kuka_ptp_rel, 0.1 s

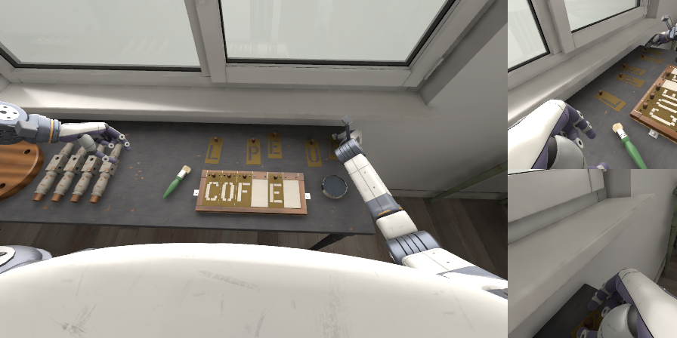R joints 20 24 -25 76 -17 -46 121, 681 -313 790, 67 29 -68, 39 -92 0, 14, tips 15 27 125, 15 68 125, 6 44 74, -10 40 66, -21 39 60. L joints 38 91 -61 94 140 -50 -43, 422 429 951, -22 -42 -88, -89 46 0, 21, tips 15 -21 124, 15 -72 125, 6 -43 74, -10 -41 66, -21 -40 59. Torso joints 745. Base. Head 4 60. Camera 116 5 1439, 50 4 -87, 7 -100 0

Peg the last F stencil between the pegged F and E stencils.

R: PTP_REL {A1 0.01, A2 -0.12, A3 0.05, A4 -0.33, A5 -0.18, A6 0.27, A7 0.10}
R: GRIP(7.3)
R: SET_thumb({thumb_x 0.0, thumb_y 1.5, thumb_z 0.0})
L: PTP_REL {A1 0.00, A2 0.02, A3 0.00, A4 0.05, A5 -0.02, A6 0.03, A7 0.03}
L: GRIP(21.2)
